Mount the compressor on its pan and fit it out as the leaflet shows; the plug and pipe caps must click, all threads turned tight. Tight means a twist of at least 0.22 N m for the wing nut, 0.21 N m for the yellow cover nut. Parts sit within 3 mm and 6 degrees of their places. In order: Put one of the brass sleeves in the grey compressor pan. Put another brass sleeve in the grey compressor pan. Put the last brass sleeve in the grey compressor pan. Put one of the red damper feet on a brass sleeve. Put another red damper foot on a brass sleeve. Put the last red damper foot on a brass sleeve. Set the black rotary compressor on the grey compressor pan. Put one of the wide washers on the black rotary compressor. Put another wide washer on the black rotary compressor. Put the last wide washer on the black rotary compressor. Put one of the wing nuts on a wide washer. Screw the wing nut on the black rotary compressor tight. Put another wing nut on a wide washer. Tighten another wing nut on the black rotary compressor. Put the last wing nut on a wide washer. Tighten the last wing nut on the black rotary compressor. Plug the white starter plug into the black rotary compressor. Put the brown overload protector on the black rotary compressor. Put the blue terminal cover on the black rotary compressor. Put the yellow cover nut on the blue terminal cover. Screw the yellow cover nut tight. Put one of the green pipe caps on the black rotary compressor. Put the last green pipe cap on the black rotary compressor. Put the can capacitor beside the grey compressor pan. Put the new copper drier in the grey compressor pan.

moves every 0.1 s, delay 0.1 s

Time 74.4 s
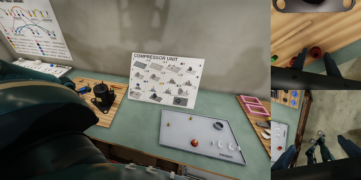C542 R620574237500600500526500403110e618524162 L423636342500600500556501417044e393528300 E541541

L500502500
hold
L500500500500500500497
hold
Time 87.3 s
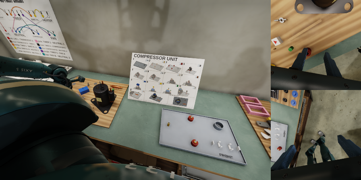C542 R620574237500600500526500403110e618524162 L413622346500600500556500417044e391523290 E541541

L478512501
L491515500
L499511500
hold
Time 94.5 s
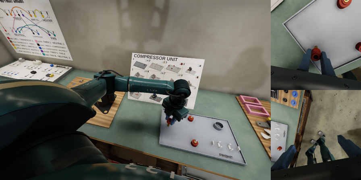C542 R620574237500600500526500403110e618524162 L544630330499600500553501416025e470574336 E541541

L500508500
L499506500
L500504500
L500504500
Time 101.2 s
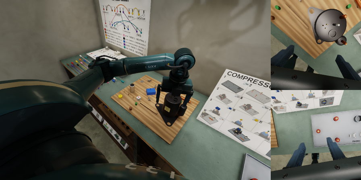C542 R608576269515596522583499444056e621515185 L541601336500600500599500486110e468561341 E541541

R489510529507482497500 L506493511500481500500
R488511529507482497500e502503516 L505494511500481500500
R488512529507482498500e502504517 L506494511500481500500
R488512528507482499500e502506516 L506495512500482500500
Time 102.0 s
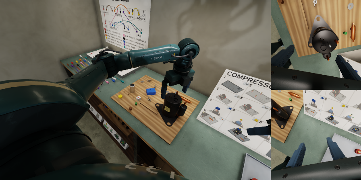C542 R597587292503589545600500494056e623519200 L546596345500600500591500541110e473556341 E541541

R487515525508482501500 L505496511501482500500
R487516525508482501500 L505496510501482500500
R488518525507482502500 L504497508500483500500
R487519525506482502500 L503499506500486500500
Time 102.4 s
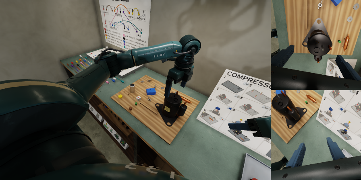C542 R591594305487583554597500524056e624529208 L548594350500600501575500567110e476555341 E541541

R487520525506482503500 L503503505500491500500
R485520525507481503500 L502507504500495500500
R486520525507481503500 L501506503
R486520525507482504500
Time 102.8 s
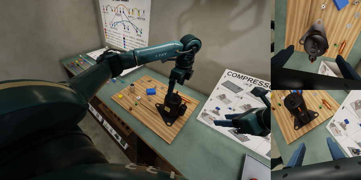C542 R585603315469578555587500549056e623541217 L549596352500600500566500575110e477556341 E541541

R485520525506482504500
R485520525506482504500
R485520525506481504500
R487519524505482504500
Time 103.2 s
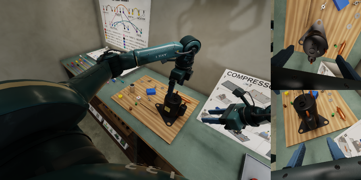C542 R579610324453572551574500567056e619553224 L549596353500600500566500575110e477556341 E541541

R488516520505483505500
R490513515504486504500
R491512512503492502500
R491510510
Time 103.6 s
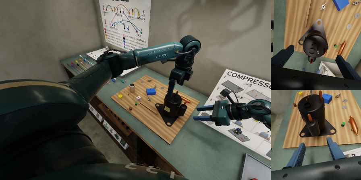C542 R574617333437565542556500583056e609565236 L549596353500600500566500575110e477556341 E541541

R494507506500500500500
hold
hold
hold
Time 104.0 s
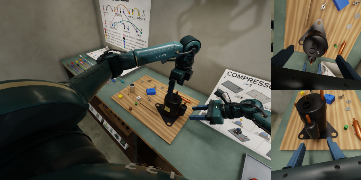C542 R572620335435564541554500584056e606567239 L549596353500600500566500575110e477556341 E541541

hold
hold
R501500500 L501501499
hold
hold
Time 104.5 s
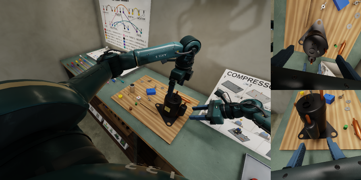C542 R572620335436564541554500584056e606567239 L549596352500600500566500575110e477556341 E541541

hold
R494503502 L500508499
R488506505500499500500 L501518499
R482511509 L501528499
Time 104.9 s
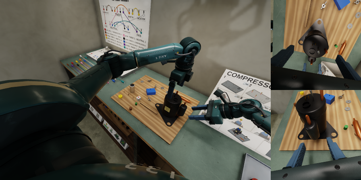C542 R570621336435564541554500584056e604568241 L550600352500600500566500575110e477557340 E541541

R481514511 L500532499
R483515510 L500534499
R486514509 L500530500
R489511508 L501524500
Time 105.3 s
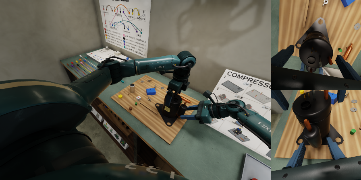C542 R562627340435564541553500585056e598571246 L550613352500600500566500575110e477563339 E541541

R491509505 L500517500
R495504503 L500509500
hold
L500500500
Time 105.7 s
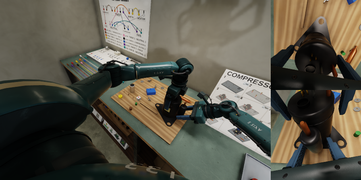C542 R560629342435564541553500585056e595572247 L550618352500600500566500575110e477565339 E541541

R500500500500500500460 L500500500499500499460
R500500500500500500460 L500500500499500500460
R500500500500500500460 L500500500500500500460
R500500500500500500460 L501499499500501500460
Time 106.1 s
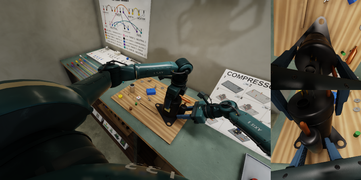C542 R560629342435564541553500585037e595572247 L550618352500600500566500575087e476565339 E541541

R500500500500500500462 L500500500500500500460
L500500500500500500490
L500500500500500500490
L500500500500500500490
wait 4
R501493500 L500493500
R501486500 L500485500
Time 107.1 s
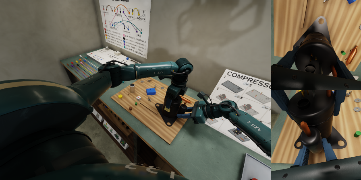C542 R560629341435564541553500585033e596572247 L550617352500600500566500575084e476565338 E541541

R501476500 L500475499
R501468497 L501467497
R505468490 L504464490
R509473483502501501500e525486481 L508469483501501500500
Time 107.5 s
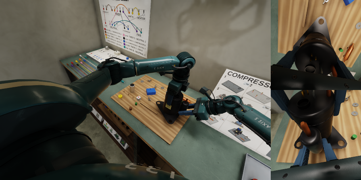C542 R561620340436565540553501585033e601567244 L550608350500600499566501575084e477561339 E541541

R514482474501502501500e529489472 L513478474501502500500
R516489467501503501500e529494467 L516485468501503500500
R518492463501504501500e528495462 L518488464500503500500
R519491461500504501500e526492460 L519488463500504500500
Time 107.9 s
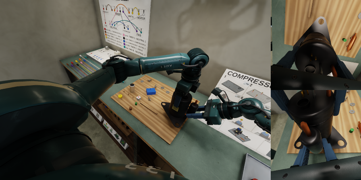C542 R566615330437565542556500583033e610563235 L556603340500600500568500573084e481560338 E541541

R519492461500503501500e522494460 L519488462500503500500
R518492462501502501500e518496462 L518488463501503500500
R517492465501502501500e515494463 L517488466501503500500
R515493469500503501500 L515489470500503500500
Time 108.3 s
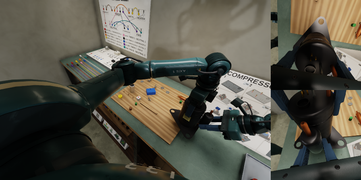C542 R574613314439565545559500581033e619561219 L564601325500600500571500570084e490560335 E541541

R512494474 L512490475500503499500
R510495479500502501500 L509491479
R508496483 L507491483501502500500
R506496487 L505492487
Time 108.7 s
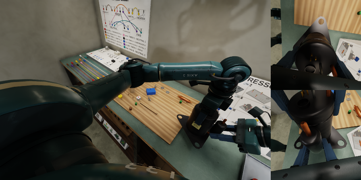C542 R579611305440565547561500579033e623558207 L570600316500600500573500569084e498560332 E541541

R503497492 L502493492
hold
hold
E499500
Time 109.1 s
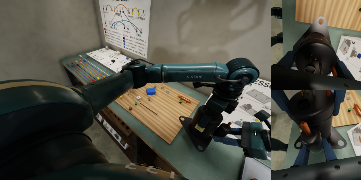C542 R580611302440565547562500579033e624558203 L571599313500600500573500568084e500559330 E541541

E483500
E454500
E419500
E389500
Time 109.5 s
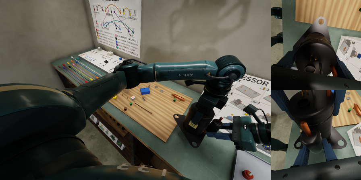C542 R568611313434565538550500587033e626558221 L557599322500600500562500578084e485559329 E532541

E372500
E370500
E386500
L500493499 E415500
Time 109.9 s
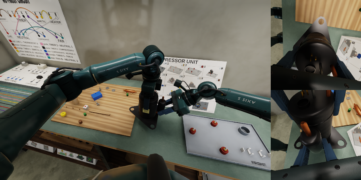C542 R521611333424565504505500600033e614558278 L507599337500600500520500598084e439559310 E505541

hold
hold
L500494498501501500500
hold
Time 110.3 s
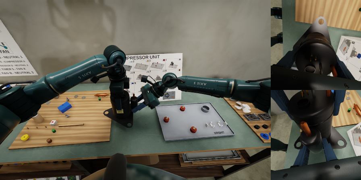C542 R496611335425565487482500598033e599558302 L482599335500600500498500600084e422559293 E492541

hold
L500493499
hold
B500499500
R501498499500500501500 B500497500
B499494501
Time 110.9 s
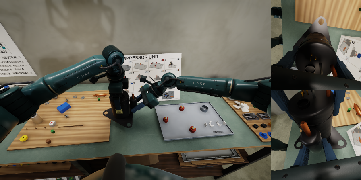C542 R496611335425565486482500598033e599558302 L481599335500600500497500600084e421559293 E492541

B498490501
B498486502
B498483502
B498480503
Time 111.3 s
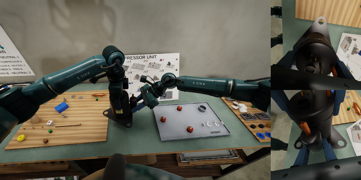C542 R496611335425565487482500598033e599558302 L481599335500600500498500600084e421559293 E492541

B497477504
B497473504
B496471504
B496468504
